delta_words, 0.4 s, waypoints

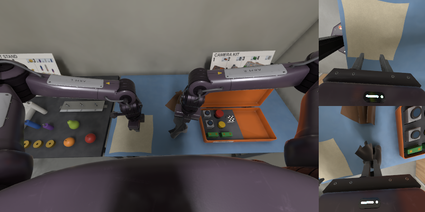R 128 564 253, 0 100 0, 98 0 -19, 9. L -119 602 241, -1 100 0, 0 0 100, 47. Base. Head -3 58. Camera 725, 0 85 52, 100 0 0

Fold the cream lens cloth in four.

R right 1 up 2 away 1 cw 1 close 4 L right 0 B500500500 E500500
